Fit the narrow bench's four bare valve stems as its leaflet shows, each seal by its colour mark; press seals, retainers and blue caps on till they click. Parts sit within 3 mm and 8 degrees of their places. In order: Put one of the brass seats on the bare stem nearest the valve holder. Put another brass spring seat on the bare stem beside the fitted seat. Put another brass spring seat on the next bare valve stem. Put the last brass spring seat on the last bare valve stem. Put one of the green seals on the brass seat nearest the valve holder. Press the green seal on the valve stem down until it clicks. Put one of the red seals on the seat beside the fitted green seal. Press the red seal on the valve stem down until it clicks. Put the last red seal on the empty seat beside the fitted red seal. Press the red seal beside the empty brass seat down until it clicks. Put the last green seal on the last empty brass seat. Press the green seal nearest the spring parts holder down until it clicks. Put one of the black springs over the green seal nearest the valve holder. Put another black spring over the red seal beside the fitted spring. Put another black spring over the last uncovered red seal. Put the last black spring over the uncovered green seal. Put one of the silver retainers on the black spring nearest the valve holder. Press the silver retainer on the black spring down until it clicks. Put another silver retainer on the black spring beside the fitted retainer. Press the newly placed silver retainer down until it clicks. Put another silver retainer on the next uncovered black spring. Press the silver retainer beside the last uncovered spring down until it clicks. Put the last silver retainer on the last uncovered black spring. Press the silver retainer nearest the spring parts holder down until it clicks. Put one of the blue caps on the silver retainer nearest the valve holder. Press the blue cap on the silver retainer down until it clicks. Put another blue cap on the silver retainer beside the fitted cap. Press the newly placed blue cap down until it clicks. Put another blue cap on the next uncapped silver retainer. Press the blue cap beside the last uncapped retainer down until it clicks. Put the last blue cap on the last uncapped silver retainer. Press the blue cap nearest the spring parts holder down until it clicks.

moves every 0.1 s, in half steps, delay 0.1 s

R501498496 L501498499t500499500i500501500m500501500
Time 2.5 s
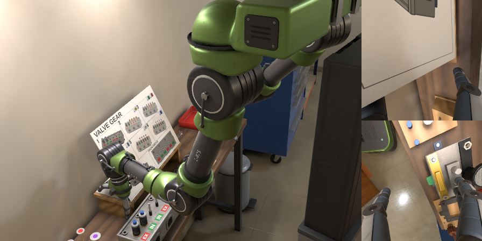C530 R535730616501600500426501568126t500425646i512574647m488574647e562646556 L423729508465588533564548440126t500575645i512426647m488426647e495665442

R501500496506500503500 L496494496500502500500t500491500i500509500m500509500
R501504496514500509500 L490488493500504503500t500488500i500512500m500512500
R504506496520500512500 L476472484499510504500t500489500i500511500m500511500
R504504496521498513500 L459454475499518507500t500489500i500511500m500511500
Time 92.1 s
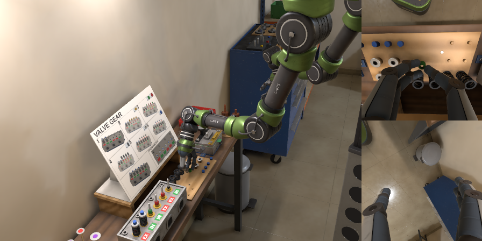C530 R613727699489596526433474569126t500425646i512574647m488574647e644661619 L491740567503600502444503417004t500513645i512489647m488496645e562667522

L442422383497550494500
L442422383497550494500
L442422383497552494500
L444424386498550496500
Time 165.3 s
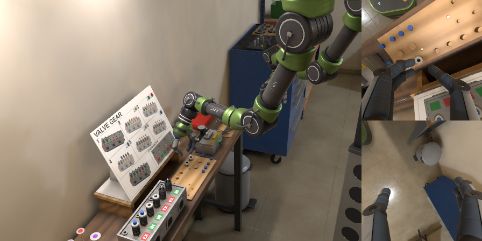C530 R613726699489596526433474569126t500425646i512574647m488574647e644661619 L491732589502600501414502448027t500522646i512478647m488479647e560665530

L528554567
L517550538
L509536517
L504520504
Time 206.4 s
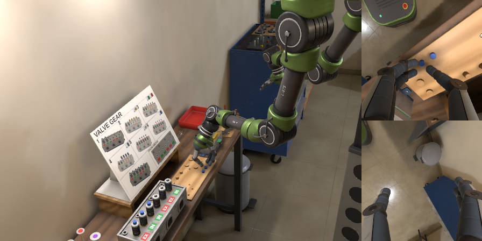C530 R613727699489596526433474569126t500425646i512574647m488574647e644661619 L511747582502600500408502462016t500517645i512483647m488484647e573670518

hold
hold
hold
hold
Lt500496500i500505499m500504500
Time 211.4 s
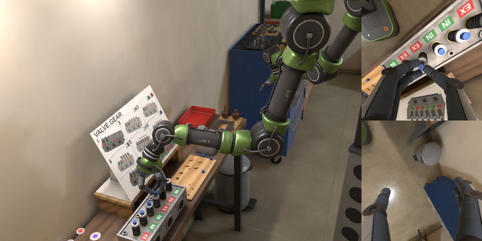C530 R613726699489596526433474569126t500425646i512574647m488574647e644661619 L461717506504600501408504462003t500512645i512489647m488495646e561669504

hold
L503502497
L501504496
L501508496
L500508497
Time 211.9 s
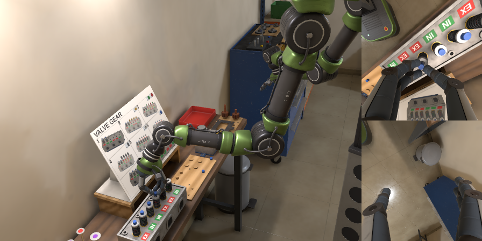C530 R613726699489596526433474569126t500425646i512574647m488574647e644661619 L461717506504600501408504462003t500512645i512489647m488495646e561669504

L501506499
hold
hold
hold
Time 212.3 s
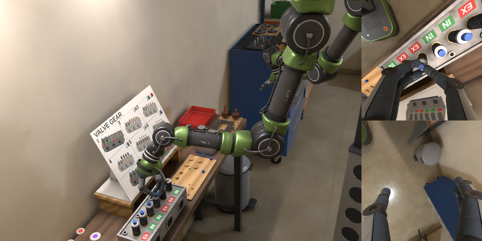C530 R613726699489596526433473569126t500425646i512574647m488574647e644661619 L461718506504600501408504462003t500512645i512489647m488495646e561669504

hold
Lt500499499i500502499
Lt500500501i500500501
Lt500502500i500498500m500498500
Lt500503500i500497500m500497500
Lt500504499i500496499m500495500
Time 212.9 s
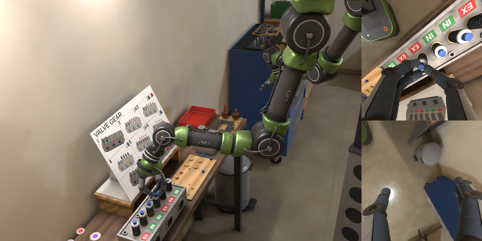C530 R613726699489596526433474569126t500425646i512574647m488574647e644661619 L461718506504600501408504462004t500513646i512488648m488495646e561669504

Lt500505500i500496500m500492501
Lt500502500i500497500m500492501
hold
L503492500
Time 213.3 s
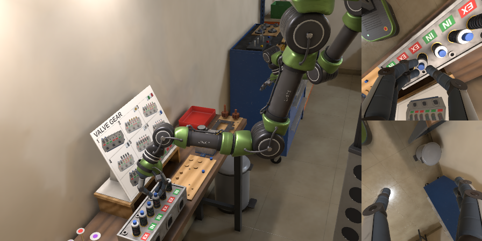C530 R613726699489596526433474569126t500425646i512574647m488574647e644661619 L461719506504600501408504462014t500517645i512484647m488487646e561669504

L506484500499500501500
L514480502497500503500m500499500
L530486506496500507500
L536500508498500509500
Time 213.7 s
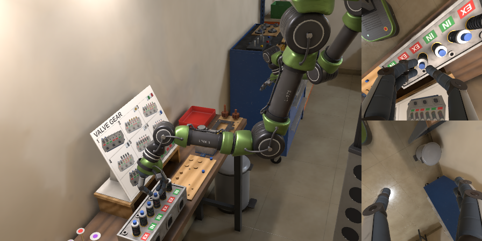C530 R613726699489596526433474569126t500425646i512574647m488574647e644661619 L462717506504600501408504462016t500517645i512484647m488484647e562669504

L530514506
L519526504
L511536502
L510540501
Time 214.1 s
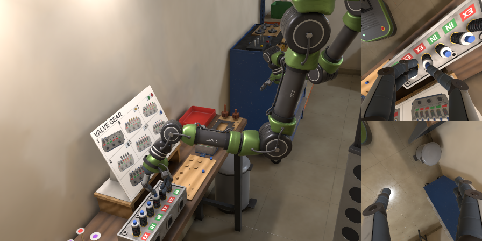C530 R613726699489596526433473569126t500425646i512574647m488574647e644661619 L465716507499600499408498462019t500520646i512484647m488484647e568670504

Lt500496500
Lt500496501
Lt500496501
Lt500495501
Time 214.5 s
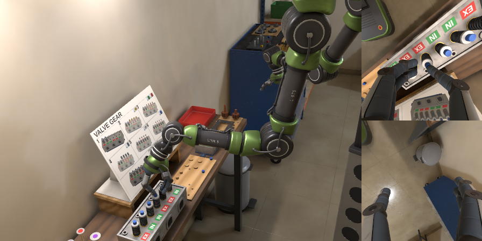C530 R613727699489596526433473569126t500425646i512574647m488574647e644661619 L465717507496600499408496462019t500519645i512484647m488484647e568670504

hold
Lt500495501
Lt500494501
hold
L514528499
L514518499
L514498499t500494500
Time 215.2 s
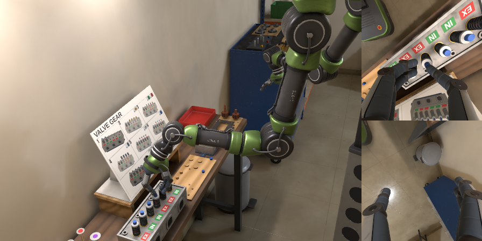C530 R613727699489596526433473569126t500425646i512574647m488574647e644661619 L465717507496600499408496462018t500518646i512484647m488484647e568670504

L514472502
L522458515
L531454537t500491497
L546468565t500495498
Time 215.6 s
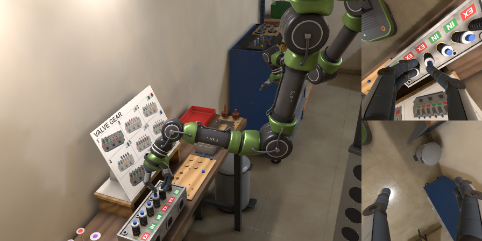C530 R613726699489596526433474569126t500425646i512574647m488574647e644661619 L467714508499600499407499462015t500516647i512484647m488484647e569671504

L560494591t500502499
L568518609500500497500t500504500
L573536619t500504500
L573548622
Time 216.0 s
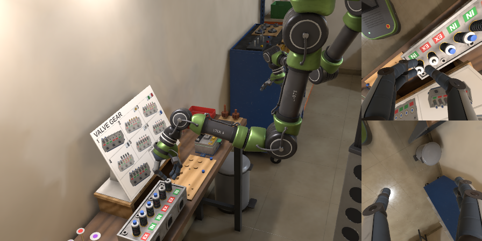C530 R613726699489596526433473570126t500425646i512574647m488574647e644661619 L476712522500600499407500462015t500516645i512484647m488484647e573671505

L576554621503500497500
L576556621
L577556620
L577556620
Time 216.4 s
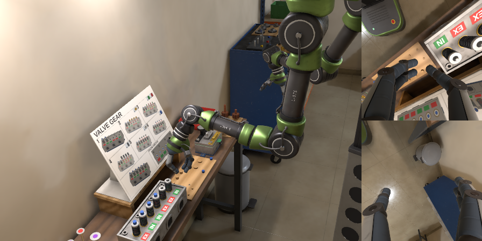C530 R613726699489596526433474569126t500425646i512574647m488574647e644661619 L487721541501600500408501462016t500517645i512484647m488484647e578671506

L576554622
L574554620501500499500
L574554620
L568558609
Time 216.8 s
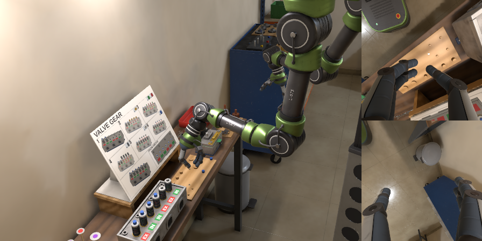C530 R613726699489596526433474569126t500425646i512574647m488574647e644661619 L498729560501600500408501462016t500517645i512484647m488484647e578671508

L556564590
L541566562
L524556536
L512540517
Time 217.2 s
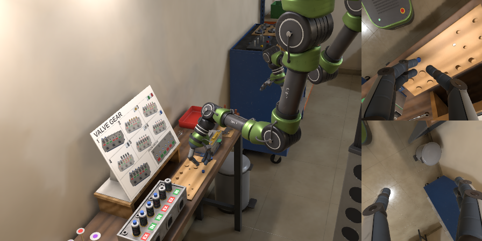C530 R613727699489596526433474569126t500425646i512574647m488574647e644661619 L507739574502600500408501462016t500517645i512484647m488484647e575671513

L506522505
hold
L501504499501500499500
hold
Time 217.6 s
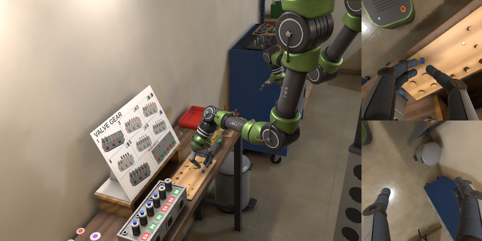C530 R613726699489596526433473569126t500425646i512574647m488574647e644661619 L508743576502600500408502462016t500517645i512484647m488484647e574670514

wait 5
L500498497
hold
hold
L500504497
L500512497
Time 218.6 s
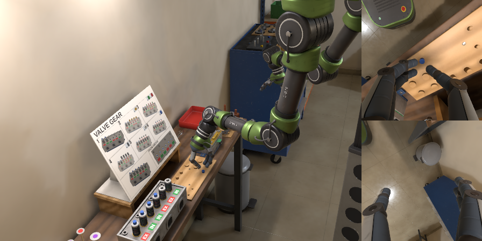C530 R613726699489596526433474569126t500425646i512574647m488574647e644661619 L508743576503600500408503462016t500517645i512484647m488484647e574670514

L500522497
L501530499
L501530499
L501526499
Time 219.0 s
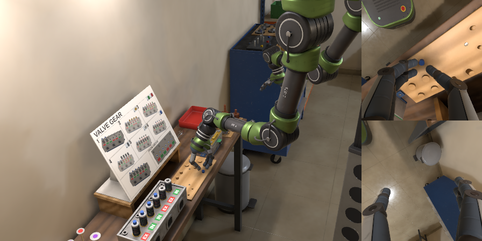C530 R613726699489596526433474569126t500425646i512574647m488574647e644661619 L508746576503600500408503462016t500517645i512484647m488484647e574670515

hold
hold
hold
hold
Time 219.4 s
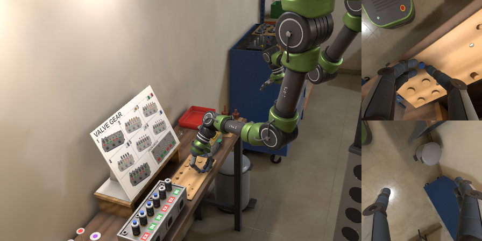C530 R613726699489596526433473569126t500425646i512574647m488574647e644661619 L508749576502600500408502462016t500517645i512484647m488484647e573670516

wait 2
Lt500495500i500506500m500505500
hold
Li500506500m500505500
Lt500495500i500506499m500505500
Lt500501500i500501499m500505500
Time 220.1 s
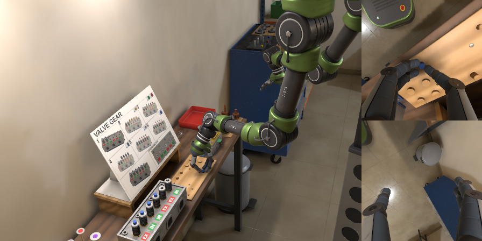C530 R613727699489596526433474569126t500425646i512574647m488574647e644661619 L508749576502600500408502462008t500513645i512488647m488488647e573670516

Lt500501500m500505500
Lt500498499i500503499m500501499
Lt500495499i500506499m500502499
Lt500493498i500507498m500502498
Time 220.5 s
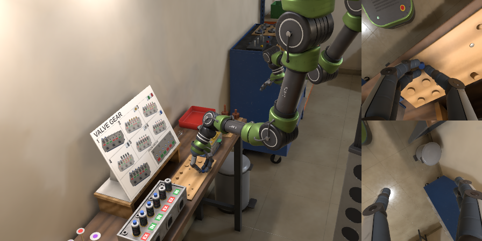C530 R613727699489596526433474569126t500425646i512574647m488574647e644661619 L508749576502600500408502462006t500513645i512488647m488493647e573670516

hold
L500496497
L500486497
L492472488
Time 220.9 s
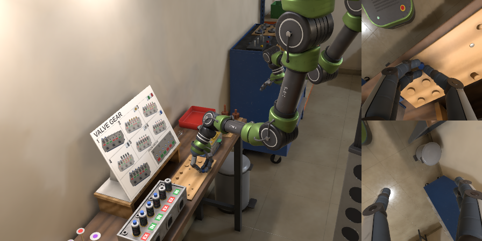C530 R613727699489596526433474569126t500425646i512574647m488574647e644661619 L508749576503600500408503462003t500511645i512489647m488495645e573670516

L482458472t500497499i500506498m500499501
L468444452t500498499i500505498
L453432430
L443424415
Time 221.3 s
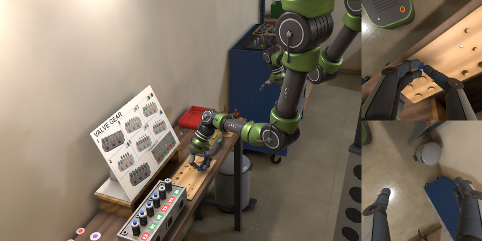C530 R613727699489596526433474569126t500425646i512574647m488574647e644661619 L505744573503600501408503462003t500511645i512489647m488494645e574671513

L437420406
L435418402500500500500
L434418401
L432418399
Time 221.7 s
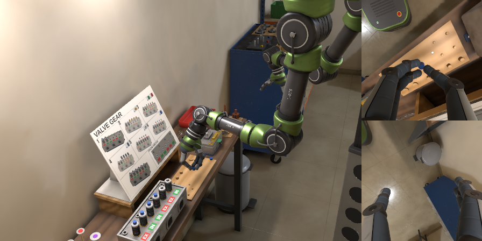C530 R613726699489596526433474569126t500425646i512574647m488574647e644661619 L496732560503600501408503462004t500512645i512489647m488494646e576671509

L431420398
L428428395499500499500
L426438391
L425454387
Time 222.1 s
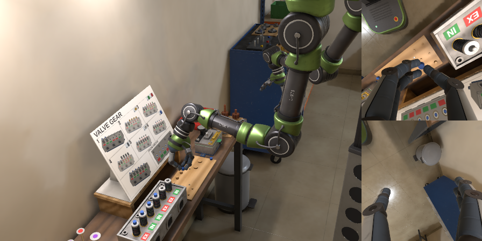C530 R613726699489596526433474569126t500425646i512574647m488574647e644661619 L485720544503600501408503462004t500512645i512489647m488494646e575671507

L423468386
L426482391500500500500
L437492403
L450500424
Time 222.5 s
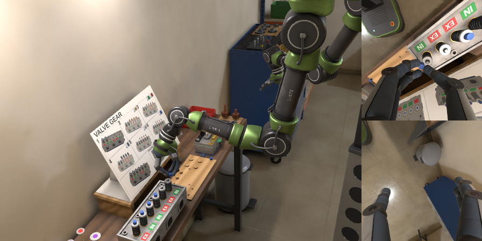C530 R613726699489596526433473569126t500425646i512574647m488574647e644661619 L473714527504600501408504462004t500512645i512489647m488494646e569670507

L468508449
L483512471
hold
hold
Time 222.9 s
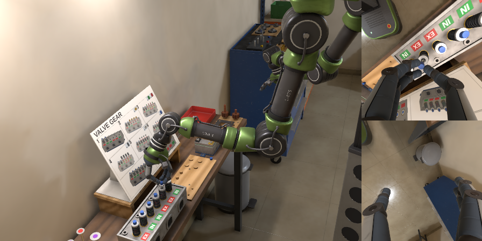C530 R613726699489596526433474569126t500425646i512574647m488574647e644661619 L467715517504600501408504462004t500512645i512489647m488494646e565670506

hold
hold
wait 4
L503504500
L503506500500500497500
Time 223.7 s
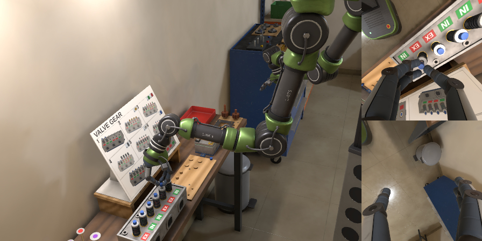C530 R613726699489596526433474569126t500425646i512574647m488574647e644661619 L466716517504600501408504462004t500512645i512489647m488494646e565670506

hold
L501504499
hold
hold
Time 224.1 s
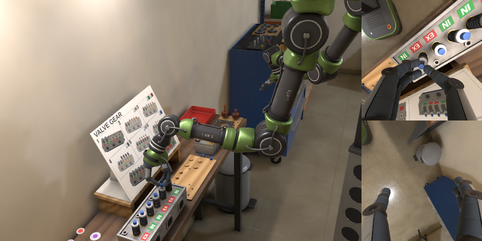C530 R613726699489596526433474569126t500425646i512574647m488574647e644661619 L467717517505600501408505462004t500512645i512489647m488494646e564670506

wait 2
L501500499
L501504499
L501506499
L501508499
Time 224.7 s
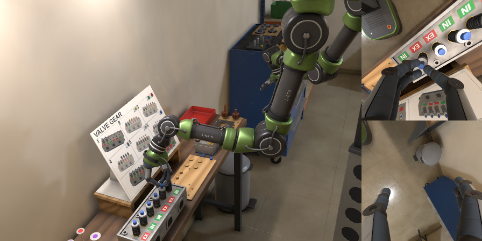C530 R613726699489596526433474569126t500425646i512574647m488574647e644661619 L466717517505600501408505462004t500512645i512489647m488494646e564670506

hold
hold
hold
L501500499t500498500
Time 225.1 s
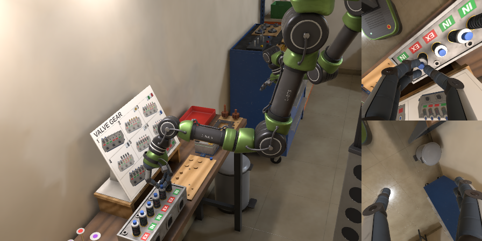C530 R613726699489596526433474569126t500425646i512574647m488574647e644661619 L466718517505600501408505462004t500512645i512489647m488494646e564670506

Lt500499500i500501500
Lt500501500i500499500m500499500
Lt500502500i500498500m500497500
Lt500504500i500497500m500496500
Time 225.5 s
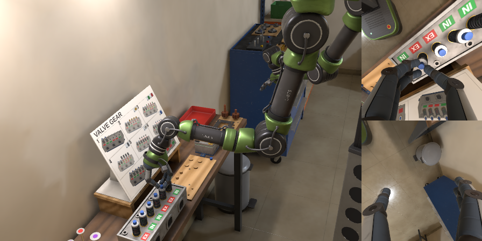C530 R613726699489596526433474569126t500425646i512574647m488574647e644661619 L466718517505600501408505462005t500513646i512488647m488493646e564670506

Lt500505500i500495500m500495500
Lt500503500m500495500
Lm500495501
Li500500499m500496501
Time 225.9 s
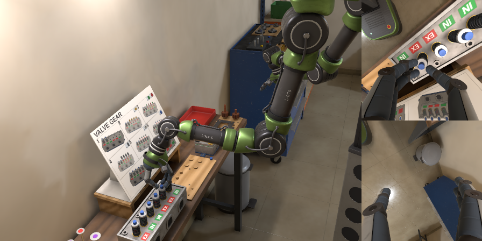C530 R613726699489596526433474569126t500425646i512574647m488574647e644661619 L466718517505600501408505462014t500517646i512483647m488488646e564670506

L504488498m500497501
L508482500500500503500m500498500
L524482503499500507500
L536492506499500510500m500499500
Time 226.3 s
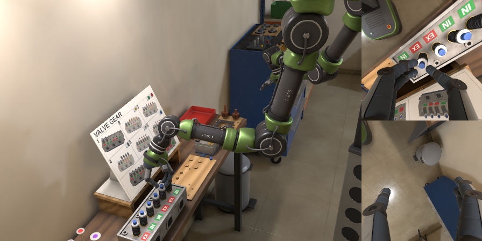C530 R613726699489596526433474569126t500425646i512574647m488574647e644661619 L467717517505600501408505462016t500517646i512484646m488485647e565670506

L536508506499502510500
L524520503
L514532499
L511538500
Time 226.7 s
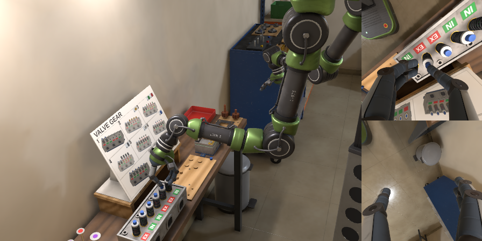C530 R613726699489596526433473569126t500425646i512574647m488574647e644661619 L470716518499600500407499463018t500520646i512484646m488484646e571671505

L510538498t500496499
Lt500496500
hold
Lt500496501
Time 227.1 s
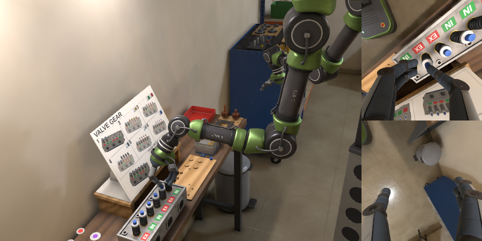C530 R613727699489596526433473569126t500425646i512574647m488574647e644661619 L470717518496600499407496463018t500519644i512484646m488484647e572671505

Lt500496501
Lt500495501
Lt500495502
hold
L514532499
L514524499501498490500
L514510499t500495501
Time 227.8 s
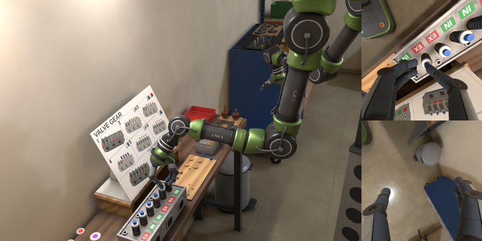C530 R613727699489596526433473569126t500425646i512574647m488574647e644661619 L470717518496600499407496463017t500518646i512484646m488484646e572671505

L514488502
L516466506502500491500
L525460526503504494500t500492498
L536462552501506496500t500489496
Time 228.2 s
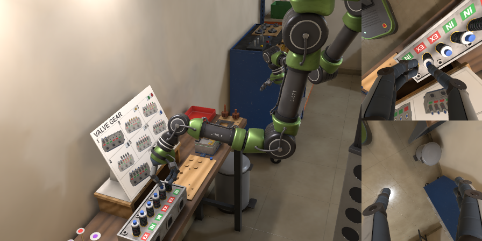C530 R613727699489596526433474570126t500425646i512574647m488574647e644661619 L471716518499600499407498462021t500522649i512484646m488484647e572671505

L553482581500508497500t500498498
L564506602500510497500t500503499
L570528616501512499500
L571540620501512499500t500503500
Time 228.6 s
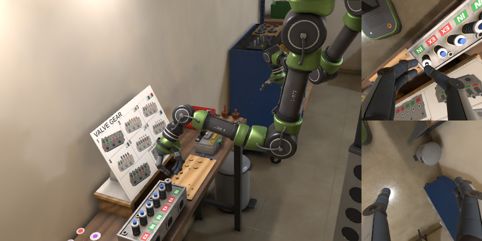C530 R613726699489596526433473570126t500425646i512574647m488574647e644661619 L478712529500600499406500466013t500514645i512484646m488484647e574671506

L572548623501512499500
L573550622501512499500
L574552623501512499500
L574552623501512499500
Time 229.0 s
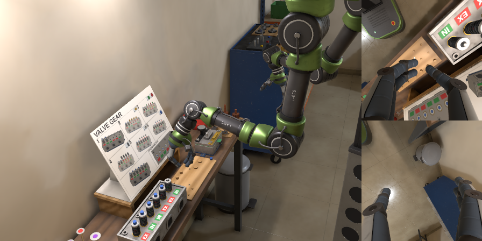C530 R613726699489596526433474569126t500425646i512574647m488574647e644661619 L489718548501600499404500472015t500517645i512484646m488484647e578671506

L574552623501512499500
L574552623503514497500
L574552623503514497500
L574552623503514497500
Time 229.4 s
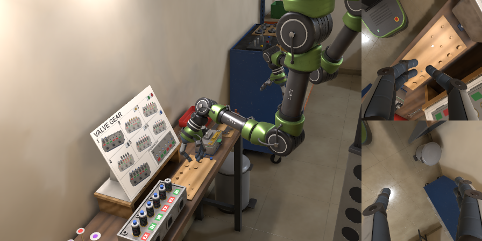C530 R613726699489596526433474569126t500425646i512574647m488574647e644661619 L500727567501600499402501478015t500517645i512484646m488484647e577671509

L574552623501512499500
L571550620501512499500
L565546606501510499500
L555544588501508499500
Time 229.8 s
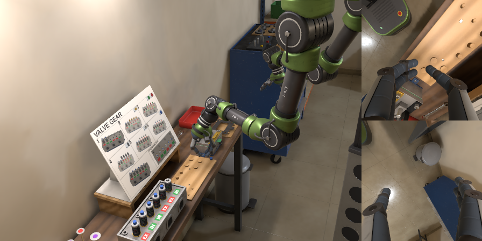C530 R613726699489596526433474569126t500425646i512574647m488574647e644661619 L511735587502600499401502485015t500517645i512484646m488484647e574670517

L536540558503506500500
L521536533
L510524512
hold
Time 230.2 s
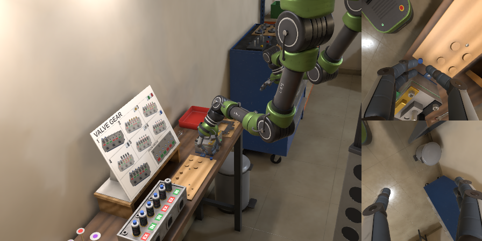C530 R613727699489596526433474569126t500425646i512574647m488574647e644661619 L518742598502600500401502489015t500517645i512484646m488484647e572668524

hold
hold
L500500497
hold
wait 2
